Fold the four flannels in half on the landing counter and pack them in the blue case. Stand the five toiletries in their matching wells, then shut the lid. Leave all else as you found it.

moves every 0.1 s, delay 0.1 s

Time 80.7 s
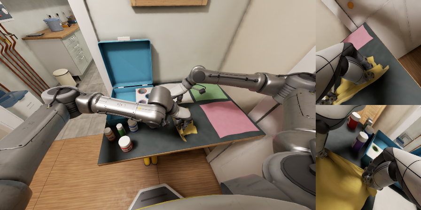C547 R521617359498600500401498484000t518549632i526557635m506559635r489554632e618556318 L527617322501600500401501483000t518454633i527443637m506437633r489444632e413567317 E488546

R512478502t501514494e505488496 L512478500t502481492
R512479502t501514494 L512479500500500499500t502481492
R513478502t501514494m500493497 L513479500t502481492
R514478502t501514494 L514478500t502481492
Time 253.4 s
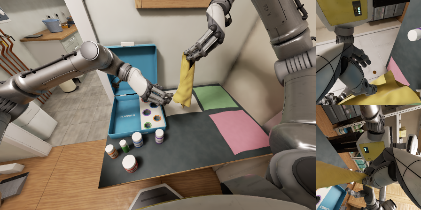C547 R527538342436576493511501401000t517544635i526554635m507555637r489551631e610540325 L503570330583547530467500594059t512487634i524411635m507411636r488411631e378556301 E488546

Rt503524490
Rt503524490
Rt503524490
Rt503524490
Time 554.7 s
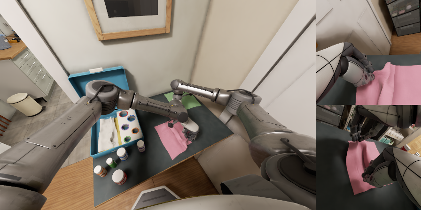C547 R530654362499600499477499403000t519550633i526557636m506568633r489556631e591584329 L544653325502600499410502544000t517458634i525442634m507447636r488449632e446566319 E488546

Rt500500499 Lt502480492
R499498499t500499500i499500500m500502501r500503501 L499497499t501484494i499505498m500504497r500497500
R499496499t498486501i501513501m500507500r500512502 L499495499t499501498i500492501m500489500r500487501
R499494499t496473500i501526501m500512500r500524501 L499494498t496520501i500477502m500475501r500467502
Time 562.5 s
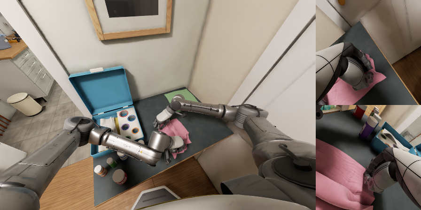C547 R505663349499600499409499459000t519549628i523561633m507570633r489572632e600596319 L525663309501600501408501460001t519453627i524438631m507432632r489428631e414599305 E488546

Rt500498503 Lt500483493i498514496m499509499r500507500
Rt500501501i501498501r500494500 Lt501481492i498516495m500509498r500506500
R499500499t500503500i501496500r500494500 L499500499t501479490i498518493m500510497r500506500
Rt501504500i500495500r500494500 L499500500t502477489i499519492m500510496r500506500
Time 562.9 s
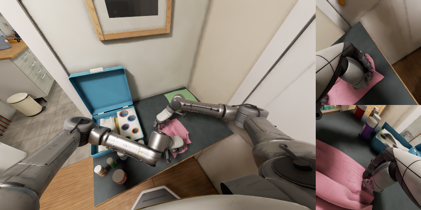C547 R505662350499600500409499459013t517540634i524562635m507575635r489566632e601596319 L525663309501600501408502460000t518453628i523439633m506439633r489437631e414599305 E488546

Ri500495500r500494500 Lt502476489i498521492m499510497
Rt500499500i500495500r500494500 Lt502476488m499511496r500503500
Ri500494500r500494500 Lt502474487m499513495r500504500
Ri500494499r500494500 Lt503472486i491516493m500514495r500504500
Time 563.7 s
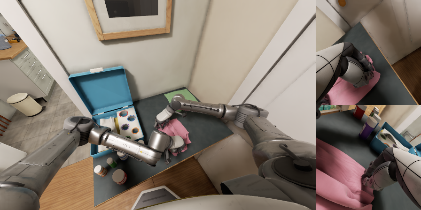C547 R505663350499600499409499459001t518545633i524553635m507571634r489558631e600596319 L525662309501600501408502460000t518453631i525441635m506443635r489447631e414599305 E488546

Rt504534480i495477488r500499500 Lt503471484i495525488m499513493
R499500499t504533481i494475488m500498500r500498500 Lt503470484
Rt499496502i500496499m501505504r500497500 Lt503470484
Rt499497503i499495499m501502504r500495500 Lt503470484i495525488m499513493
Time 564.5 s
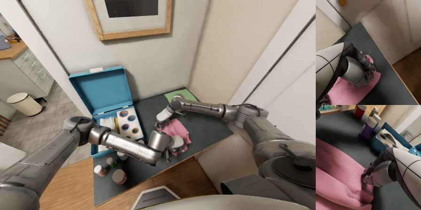C547 R505662350499600499409499459000t518546636i526555636m506564636r489553631e600596319 L525662309502600501408502460000t518453631i526442636m506444636r489449631e414599305 E488546

Rm500494500 Lt504468483i493526488
Rm500495500 Lt504468483
Rm500495500 Lt504468482i493526487m499515492
Rm500494499 Lt504468482
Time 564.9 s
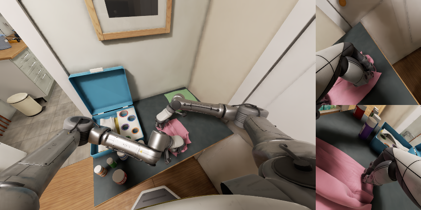C547 R505662350499600499409499459000t518547635i526556636m506557636r489551631e600596319 L525662309501600501408502460000t518453631i527442637m505445636r489449631e414598305 E488546

Rt501512496i497492497m500497498 Lt504468482i492527487
Rt503528488i495483493m499493496 Lt504468482
Rt506542477i493476488m499490493 Lt504467482
Rt506543476i492475487m499489494 Lt504467482i492527487m496514493
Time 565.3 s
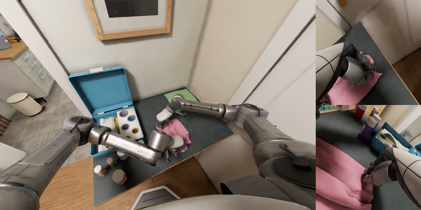C547 R505662350499600499409499459000t518548635i526555636m506554635r489551631e600596319 L525662309501600501408502460000t518453632i527443637m509445636r489449631e414598305 E488546

Rt505540477 Lt504467482
Rt505538478i491474487m500495498 Lt504467481m497515492
Rt505537478m500499499 Lt504467482
R499499499t503527485i493480491m500504501r500505501 L499502499t503470484i492525488m499514492
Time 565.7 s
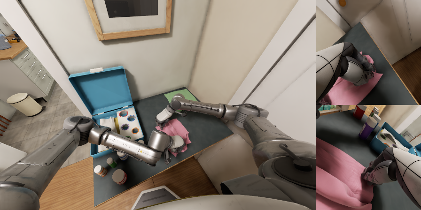C547 R505662350499600499409499459000t519554633i528557637m505544630r489551631e600596319 L525662309501600501408502460000t518453632i527442637m506445636r489449631e414598305 E488546

R499496499t498498497i497498497m500522505r500517502 L499500499t503473486i493524489m501513493
R500494499t495476502i499521500m501536507r500529502 L499498499t503474488i493523490m499512494
R501493499t494466501i499525499m500534504r500529500 L499497499t503475488i493522490
R501493499t495469501m501519500r500516498 L499496499t502476488
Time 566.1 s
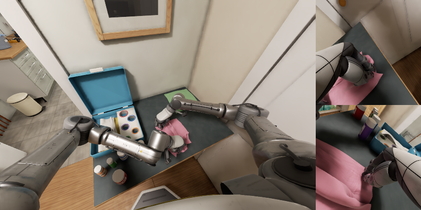C547 R505661350499600499409499459000t518547633i526562636m505565635r489569633e601595319 L525662309501600500408501460000t518453632i527442637m506445637r489449631e414598305 E488546

R500494499i499510499m501507499r500506498 L499495499t502476488
R500496499 L499496499t502476489i493522491
Rt500498500 Lt502477490
R499499499 Lt502477490
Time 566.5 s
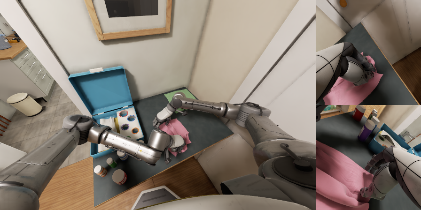C547 R506659350499600499409499459051t513517634i525584636m506585635r489585631e601594319 L525660309501600501408501460000t518453632i527442637m508446637r489449631e414597306 E488546

Lt502476489
Lt502476489
Lt502476489
R500498499 Lt502476489
R500498499500500501500 Lt502476489
R500498499 Lt502476489
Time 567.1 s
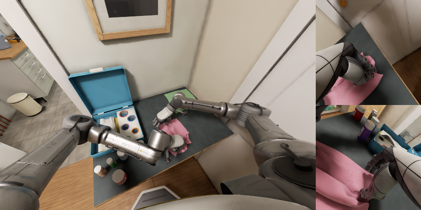C547 R506659350499600499409499459052t513517634i525585636m507585635r489585631e602594319 L525660309501600501408501460000t518453633i527443637m508446637r489449631e414597306 E488546

R500498499500500501500 Lt502476489
Lt502476489
Lt502476489
R499501499 Lt502476489
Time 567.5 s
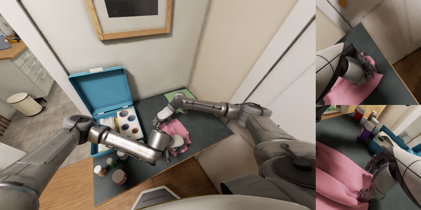C547 R506658350498600499409497459052t513517634i525585636m507585635r489585631e602594319 L525660309501600501408501460000t518453633i527443637m508446637r489449631e414597306 E488546

R499503499 Lt502476489
R500504499 Lt502476489
R500504499 Lt502476489
R499504498 Lt502476489
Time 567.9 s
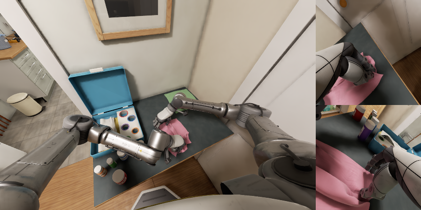C547 R506660350498600499409497459052t513517634i525585636m507585635r489585631e602595319 L525660309501600501408501460000t518453633i527443637m508446637r489449631e414597306 E488546

R499503498 Lt502476489
Lt502476489
R499500499 Lt502476489
Lt502476489
Lt502476489
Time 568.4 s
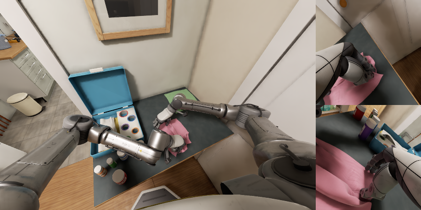C547 R506661350498600499409497459052t513517634i525585636m507585635r489585631e601595318 L525660309501600501408501460000t518453633i527443637m508446637r489449631e414597306 E488546

Lt502476489
R500500499 Lt502476489
R500502499 Lt502476489
R499503499 Lt502476489
R499503499 Lt502476489
R499503499 Lt502476489
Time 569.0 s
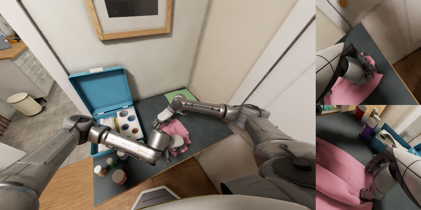C547 R506662350498600499409497459052t513517634i525585636m507585635r489585631e601596318 L525660309501600501408501460000t518453633i527443637m508446637r489449631e414597306 E488546

R499504499 Lt502476489
Lt502476489
R500503499t500501500 Lt502476489
Lt502476489
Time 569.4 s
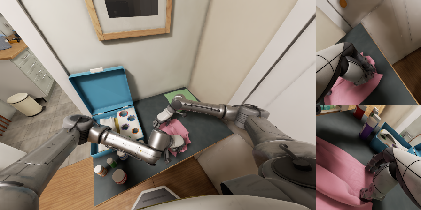C547 R506662350498600500409498459052t513517634i525585636m507585635r489585631e601596319 L525660309501600501408501460000t518453633i527443637m508446637r489449631e414597306 E488546

Ri499500500 Lt502476489
Lt502476489
Lt502476489
Lt502476489
Lt502476489
Rt500501501 Lt502476489
Lt502476489
Ri500499500r500499500 Lt502476489
Rt501504500i500496500m500496500r500496500 Lt502476489
Rt501505500i500495500m500495500r500495500 Lt502476489
Ri500495500m500495500r500495500 Lt502476489
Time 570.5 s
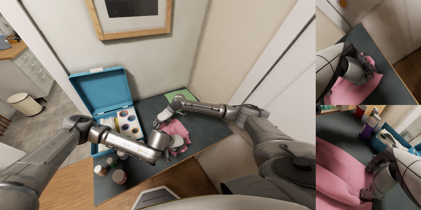C547 R506662350499600500409499459049t513517634i524582636m507583635r489583631e601596319 L525660309501600501408501460000t518453633i527443637m508446637r489449631e414597306 E488546

Rt501505500i500495500m500495500r500495500 Lt502476489
Rt501505500i500495500m500495500r500495500 Lt502476489
Rt501506500i500495500m500495500r500495500 L499499499t502476489
Rt500502500i500494500m500495500r500495500 Lt502476489
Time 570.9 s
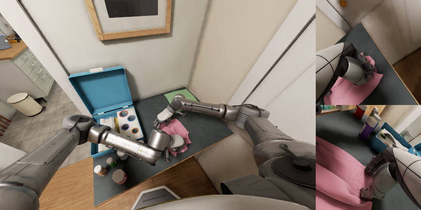C547 R506662350499600500409499459042t513518635i524576636m507576635r489576631e601596319 L525660309501600501408501460000t518453633i527443637m508446637r489449631e414597306 E488546

Ri500494500m500495500r500495500 Lt502476489
Ri500494499m500495500r500495500 Lt502476489
Ri500493499m500495500r500495500 Lt502476489
Rm500495500r500495500 Lt502476489
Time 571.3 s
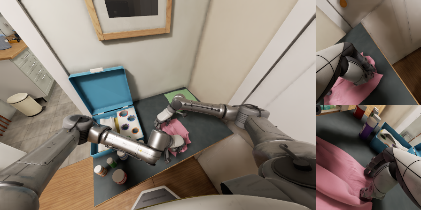C547 R506662350498600500409498459036t513517635i525570635m507570635r489570631e601596319 L525660309501600501408501460000t518453633i527443637m508446637r489449631e414597306 E488546

Ri500496500m500495500r500495500 Lt502476489
Ri500496500m500495500r500495500 Lt502476489
Rm500495500r500495500 Lt502476489
Ri500496501m500495500r500495500 Lt502476489
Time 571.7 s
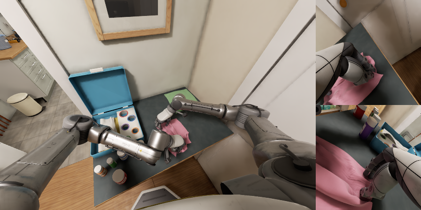C547 R506662350499600500409499459030t513518635i525564635m507564635r489563631e601596319 L525660309501600501408501460000t518453633i527443637m508446637r489449631e414597306 E488546

Ri500496501m500494500r500495500 Lt502476489
Ri500495500m500494500r500495500 Lt502476489
R500504499i500493499m500494499r500494500 Lt502476489
Ri500493499m500499499r500494500 Lt502476489
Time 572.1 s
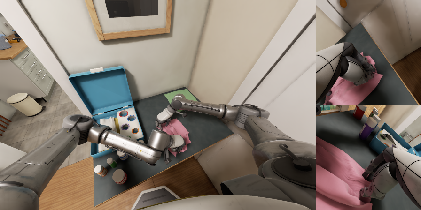C547 R506662350498600500409498459026t513517635i525559636m507560636r489557632e601596319 L525660309501600501408501460000t518453633i527443637m508446637r489449631e414597306 E488546

Ri500494499 Lt502476489
Rt502511499i500498499m500497499 Lt502476489
Rt503527495i498491496m499493497 Lt502476489
Rt505541488i496484492m499489495 Lt502476489
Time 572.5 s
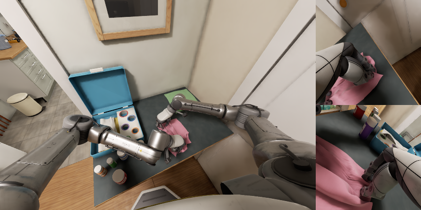C547 R506662350498600500409498459019t513519634i525552635m507557635r489552632e601596319 L525660309501600501408501460000t518453633i527443637m508446637r489449631e414597306 E488546

Rt506548482i495481490m499488494 Lt502476489
Rt504536484i495483491m499491496 Lt502476489
Rt504536483i495481490m499492497 Lt502476489
Rt504537483m500491497 Lt502476489
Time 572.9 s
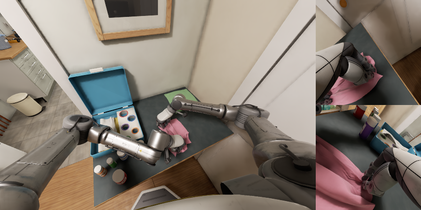C547 R506663350498600500409498459000t516534633i524547633m504548632r489551632e601596318 L525660309501600501408501460000t518453633i527443637m508446637r489449631e414597306 E488546

Rt505539482m500491497 Lt502476489
Rt505540482m498492496 Lt502476489
Rt505540482 Lt502476489
Rt505540481m499492495 Lt502476489
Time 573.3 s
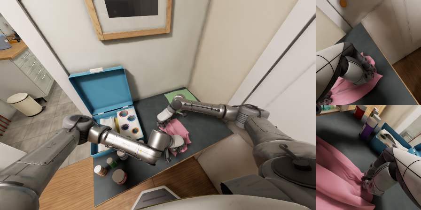C547 R506663350498600499409498459000t516534633i524547633m506547633r489551632e601596318 L525660309501600501408501460000t518453633i527443637m508446637r489449631e414597306 E488546

Rt505540481 Lt502476489
Rt505539481i494483490 Lt502476489
R499501498t504536484i495485491m500493496 L499498499t502476489
R499499498t504534486i495486492 L499497499t502476489
R499495499t503531487i495486493m500494497 L499495499t502476489
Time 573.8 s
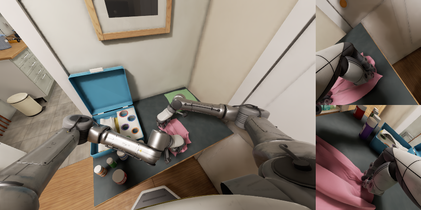C547 R506662350498600499409498459000t516536633i524548633m505548633r489551632e601596318 L525660309501600501408501460000t518453633i527443637m508446637r489449631e413597306 E488546

R500491499t503529488i495486493 L500492499t502476489
R500487499t503528489i495486493m501494497 L500490499t502476489
R499485498t503527489i495487493 L500490498t502476489
R499486498t503527489 L499490498t502476489
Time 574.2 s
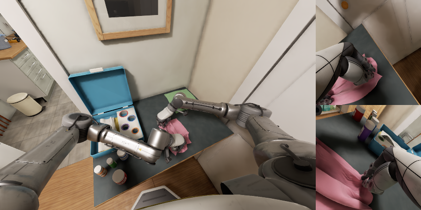C547 R506658350498600499409498459000t516537633i525549634m506548634r489551631e602594318 L525656309501600501408501460000t518453633i527443637m508446637r489449631e414595307 E488546

R499489499t503526489 L499491499t502476489
R499492499t503526489m498494496 L499494499t502476489
Rt503526490i495487494 Lt502476489
Rt503526490 Lt502476489
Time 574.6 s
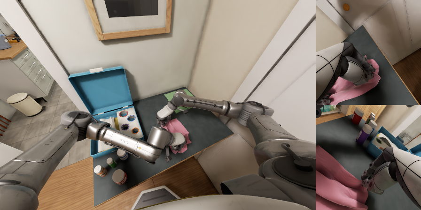C547 R506654350498600499409498459000t517538633i525549634m506549634r489551632e603592319 L525654309501600501408501460000t518453633i527443637m508446637r489449631e413593308 E488546

Rt503525490 Lt502476489
Rt503525489 Lt502476489
Rt503525489 Lt502476489
R500496500t503525490 L500497500t502476489
R501492500t503525490m501494497 L501492500t502476489
R501487501t502525490 L502487500t502476489
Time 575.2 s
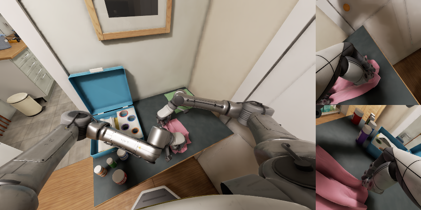C547 R506653350498600499409497459000t517538633i524550634m505549634r489551632e603592319 L525653309501600501408501460000t518453633i527443637m508446637r489449631e414593308 E488546

R501482502t503525489 L503483501t502476489
R501477503500500499500t503525489 L503478503t502476489
R501474504t503525489 L502475505t502476489e504476511
R500473505500500499500t503525489 L501474505500500501500t502476489
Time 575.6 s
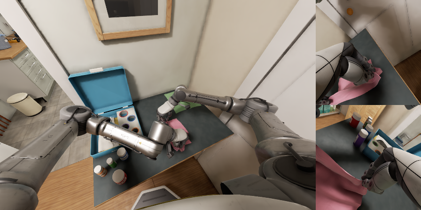C547 R507645351498600499409498459000t517538633i524549634m507549634r489551632e604588320 L526645310501600501408501460000t518453633i527443637m508446637r489449631e415588311 E488546

R499474506t503525489 L501475505t502476489
R498474506500501499500t503525489 L500476506t502476489
R497475506t503525490 L498476506500499500500t502476489
R495476507501500500500t503525490 L496476506t502476489
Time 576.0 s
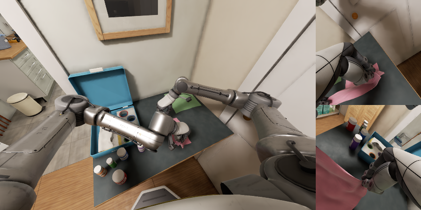C547 R507634354499600499408499460000t516538633i524549634m507549634r489551632e604582323 L527634313500600501408500460000t518453633i527442637m508446637r489449631e416578314 E488546

R495476508t503525490 L495477507t502476489
R494476509501500500500t503525490 L494476509t502476489
R492476511501500500500t503525490 L492476510t502476489
R490476512502500500500t503525490 L491476512t502476489
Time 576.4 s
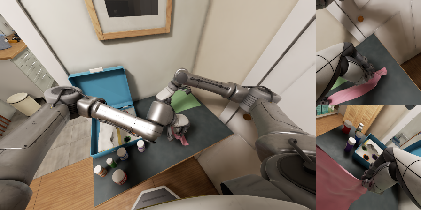C547 R505624359499600501408500460000t516538633i524549634m507549634r489551632e602577326 L525624317500600501409501459000t518453633i527442637m508446637r489449631e414569316 E488546

R489477513t503525490 L490477514t502476489
R488478514501500501500t503525490e485489511 L489477514t502476489
R488479515501500501500t503525490e485487511 L487479515t502476489
R487481514502500500500t503525490e483490511 L487481515t502476489
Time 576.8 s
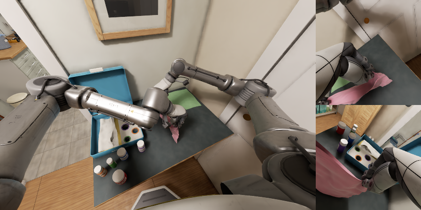C547 R500614366498600502408499460000t516538633i524549634m507549634r489551632e597572331 L521614324500600501409501459000t518453633i527443637m508446637r489449631e409559316 E488546

R487482514502500500500t503525490 L487483515t502476489e489476498
R487484514502500501500t503525490 L487484514t502476489e489479497
R486487513t503525490 L486486513t502476489
R484489512t503525490 L485488513t502476489
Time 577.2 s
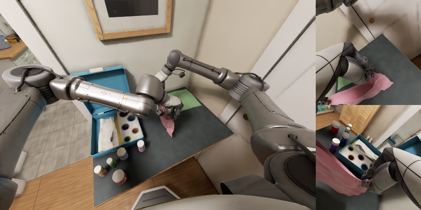C547 R495607372497600505408500460000t516538633i524549634m507549634r489551632e590569335 L515607331500600501409501459000t518453633i527443637m508446637r489449631e404549315 E488546

R482489512502500500500t503525490 L482490513t502476489
R481489512t503525490 L480490512t502476489
R479490511502500501500t503525490 L478490512t502476489
R477491511502500501500t503525490 L477491511t502476489
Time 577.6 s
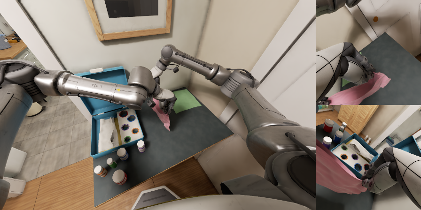C547 R487603379497600506409500460000t516538633i524549634m507549634r489551632e582566338 L507603337500600501409501459000t518453633i527443637m508446637r489449631e398544312 E488546

R476492511502500501500t503525490 L476493511t502476489
R476494510502500501500t503525490 L477494510t502476489
R478496508t503525490 L479495509t502476489
R483496506502501500500t503525490 L483497507t502476489
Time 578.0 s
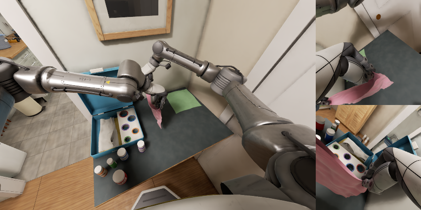C547 R477601384496600508409500459000t516538633i524549634m507549634r489551632e571564341 L498600342501600501409501459000t518453633i527443637m508446637r489449631e390540308 E488546

R489497504t503525490 L488498504t502476489
R494498501501500501500t503525490 L493499501t502476489
Rt503525490 Lt502476489
Rt503525490 Lt502476489
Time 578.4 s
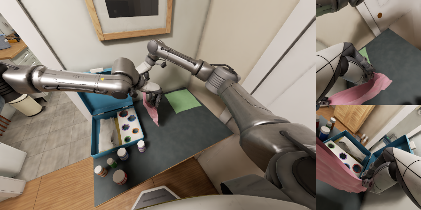C547 R473600386496599509408500460000t517538633i524549634m507549634r489551632e565563342 L493600344501600501409501459000t518453633i527443637m508446637r489449631e387539305 E488546

Rt503525490 Lt502476489
R500499499t503525490 Lt502476489
Rt503525490 L500499499t502476489
Rt503525490 Lt502476489
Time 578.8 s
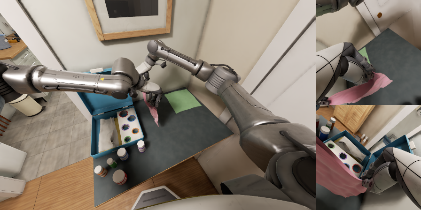C547 R473600386496599510408500460000t516538633i524549634m507549634r489551632e565563342 L493600344500600501409501459000t518453633i527443637m508446637r489449631e386539305 E488546

Rt503525490 Lt502476489
Rt503525490 Lt502476489
Rt503525490 Lt502476489
Rt503525490 Lt502476489
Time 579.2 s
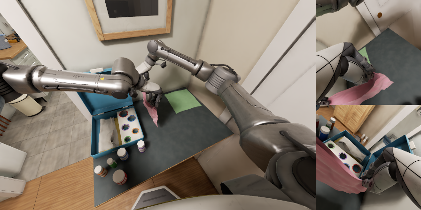C547 R472600386496599510408500460000t517538633i524549634m507549634r489551632e565563342 L493600344500600501409501459000t518453633i527443637m508446637r489449631e386539305 E488546

Rt503525490 Lt502476489
Rt503525490 Lt502476489
Rt503525490 Lt502476489
Rt503525490 Lt502476489
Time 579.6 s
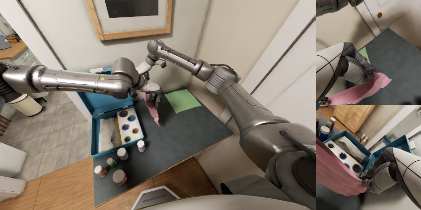C547 R473600386496599510408500460000t516538633i524549634m507549634r489551632e565563342 L493600344500600501409501459000t518453633i527443637m508446637r489449631e386539305 E488546

Rt503525490 Lt502476489
Rt503525490 Lt502476489
Rt503525490 Lt502476489
Rt503525490 Lt502476489
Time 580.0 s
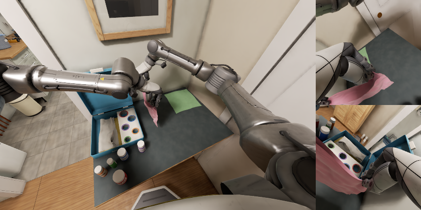C547 R473600386496599510408500460000t516538633i524549634m507549634r489551632e565563342 L493600344500600501409501459000t518453633i527443637m508446637r489449631e386539305 E488546

Rt503525490 Lt502476489
Rt503525490 Lt502476489
Rt503525490 Lt502476489
Rt503525490 Lt502476489
